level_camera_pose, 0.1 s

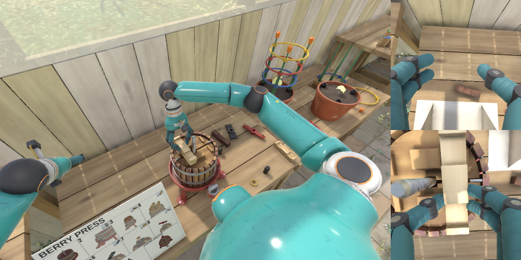R -64 610 453, 13 96 -24, -84 -3 -55, 25, tips 0 -21 144, 12 21 146, -12 21 146. L -406 492 286, -35 76 54, 84 0 55, 57, tips 0 37 145, 12 -36 146, -12 -37 147. Base. Camera 905, -1 75 66, 100 1 0
R484652363513596476416497445025t500500500i500500500m500500500 L398623321465576554584500555057t500500500i500500500m500500500 B500500500

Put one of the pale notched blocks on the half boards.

R485654363513596476417498444010t500524489i500479491m500480493
